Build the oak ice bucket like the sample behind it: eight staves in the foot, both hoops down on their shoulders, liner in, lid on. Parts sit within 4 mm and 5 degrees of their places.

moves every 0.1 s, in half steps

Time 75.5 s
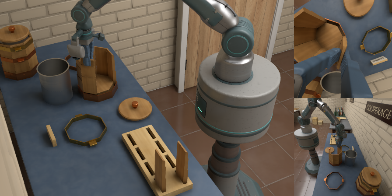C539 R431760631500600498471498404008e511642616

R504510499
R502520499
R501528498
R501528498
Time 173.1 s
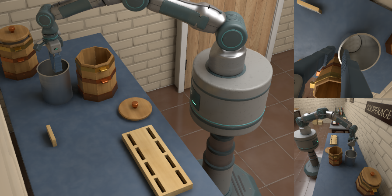C539 R397760625500600500453500588023e489668618

R503498499500500500500
R503498499
hold
hold
hold
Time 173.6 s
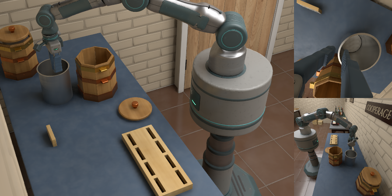C539 R397761625500600500453500588023e489668618

E509494
E532477
E563456
E587440
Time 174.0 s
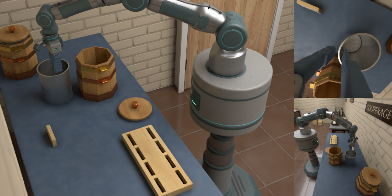C539 R397761625500600500453500588023e489668618

E591437
E571451
hold
hold
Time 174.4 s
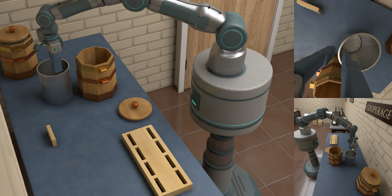C539 R397761625500600500453500588023e489668618

hold
hold
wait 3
R504510497
R505524496
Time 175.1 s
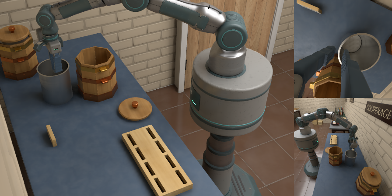C539 R397761625500600500453500588023e489668618

R506534497
R504534497
R506534497
R505534496
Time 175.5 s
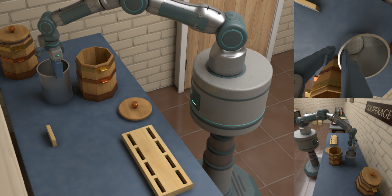C539 R397769625500600500453500588023e488671618

R505524496
R504514497
R504504497
hold
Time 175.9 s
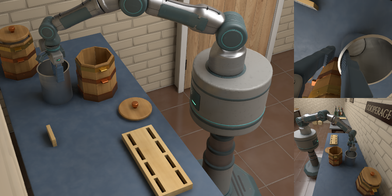C539 R398774624500600500453500588023e487673618

hold
R503498499500500500477
hold
hold
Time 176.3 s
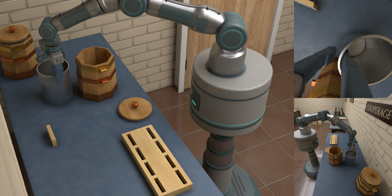C539 R398774624500600500453500588011e487674618

hold
hold
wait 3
R504492500
R504488500
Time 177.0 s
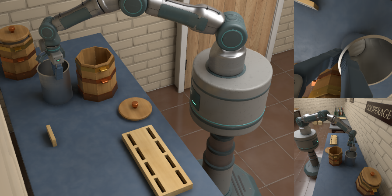C539 R398774624500600500453500588005e487673618

R503480499
R501474498
R504474497
R504476497
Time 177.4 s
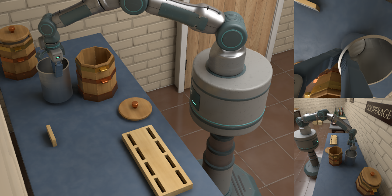C539 R398770624500600499453501588005e488672618

R503482499
hold
hold
R503480499
R501460498504500502500
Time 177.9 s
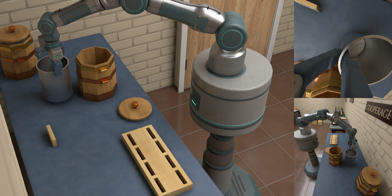C539 R398768624500600499453501588005e488670618

R499438497
R500422496
R497408496
R497400496
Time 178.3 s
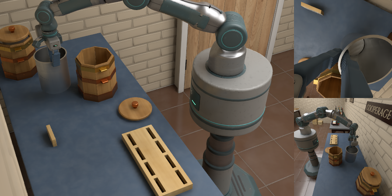C539 R397753624500600500453500588005e490665617

R497396496
R499396497
R496398498
R498404499
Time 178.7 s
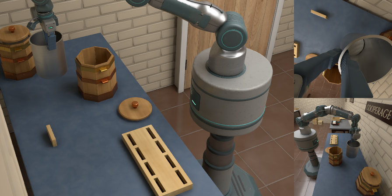C539 R395732624500600500453500588005e491663617

R507418499
R520428501
R545444508
R568460516
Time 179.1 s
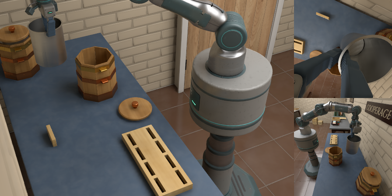C539 R399717624500600500453500588005e495656617

R589476520
R597488522504500502500
R600496522
R599498523
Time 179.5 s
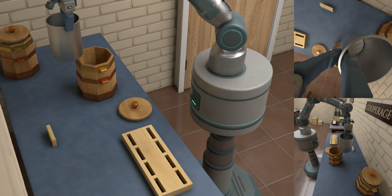C539 R418715629498600501453498588005e513632618

R592502522
R583504519
R571504515
R563506513
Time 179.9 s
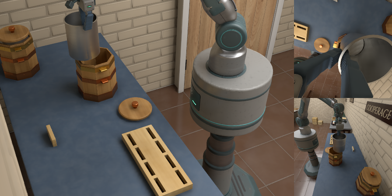C539 R434716633498600501453498588005e527622620

R551508511
R541508508
R528506506
R519502503
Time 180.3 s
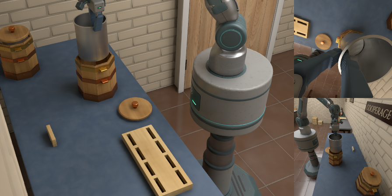C539 R444719636499600501453499588005e533618620

R511498501
R505496498
hold
hold
hold
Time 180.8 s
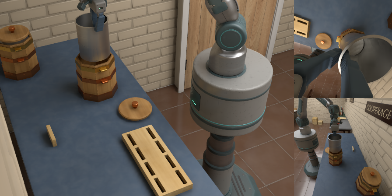C539 R445719636499600501453499588005e533618620

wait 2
R499498502
R497502505
R494504506
R495502504
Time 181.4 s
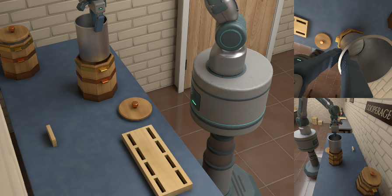C539 R444721637499600501453499588005e532619621

R499502502
R503504499
R503508499
R503510499
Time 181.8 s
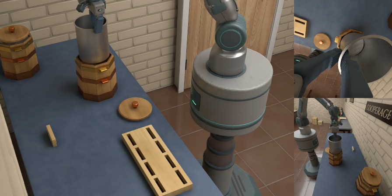C539 R444723637499600501453499588005e531619621

R503514499
R504514497
R504508497
hold
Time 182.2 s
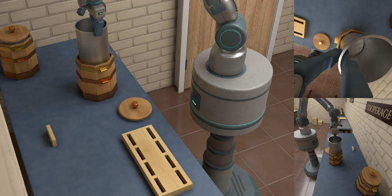C539 R444726637499600501453499588005e530620621

hold
hold
R501504498
R502514496503500504500
R505530496505500503500
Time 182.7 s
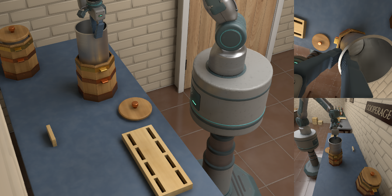C539 R443729637498600502453498588005e529620621

R506540494505500503500
R506556494
R505566496504500502500
R504574497
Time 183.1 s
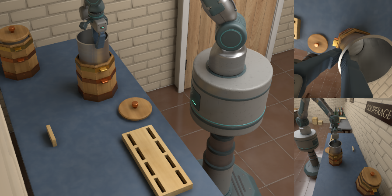C539 R444743636497600504453495588005e525623621

R503572499
R503566499
R503556499
R503544499
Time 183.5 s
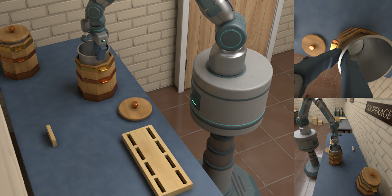C539 R444757636497600504453495588005e518629622

R503532499
R503520499
R501510498
R501504498
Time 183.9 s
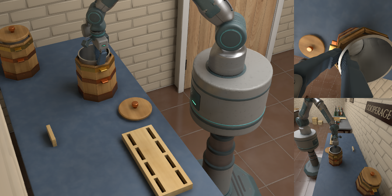C539 R444762636497600504453495588005e515631622

R503500499
hold
R503496499
hold
hold
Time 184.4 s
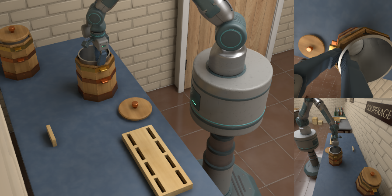C539 R444763636497600504453495588005e515632622

R501496498500500500510
R501496498500500500507
hold
R503496499
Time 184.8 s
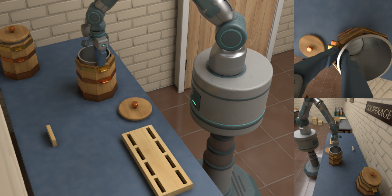C539 R444762637497600503453496588012e515632623

hold
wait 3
R504480497502500501531
R505456498
R508436498
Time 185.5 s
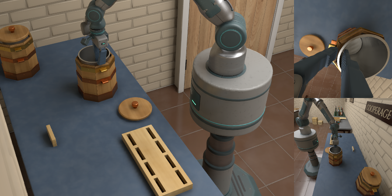C539 R444758637497600504453495588025e517630622

R515430492500496500500
R531442476498482499500
R553460458499464497500
R568480446499450497500
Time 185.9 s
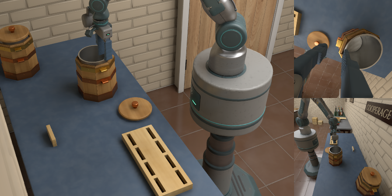C539 R448747633497600503445495584043e527622619

R575492441500440497500
R573506442501438496500
R569516445499440496500
R559532452499444496500
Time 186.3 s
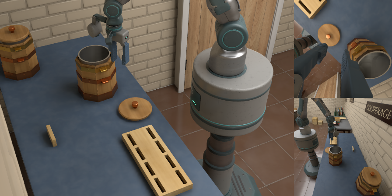C539 R465748620498600503412497548043e536616614

R553544460498446496500
R543562467498444496500
R536576473498440499500
R527588481498436498500
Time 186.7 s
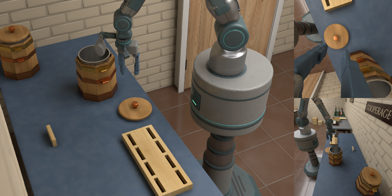C539 R474761612499600502400499507043e532619611

R521590487498436498500
R517588487498442498500
R516584489498450500500
R515572490500470500500
